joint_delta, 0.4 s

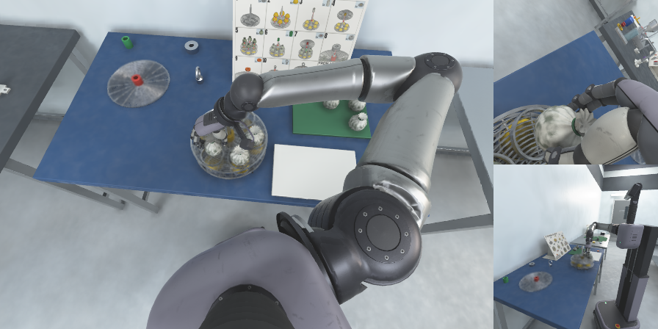R joints 95 63 75 130 -96 -44 1, 389 -50 149, 0 -1 -100, 40 91 -1, 41, tips 13 10 105, 20 63 105, 6 64 105, -8 36 47. Torso joints 847. Base. Head -24 67. Camera 104 -25 646, 36 -16 -92, -41 -91 0

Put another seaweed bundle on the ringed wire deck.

R424476530483432511525485t501512499i500494499m500494499r500500500 T497 B500500500
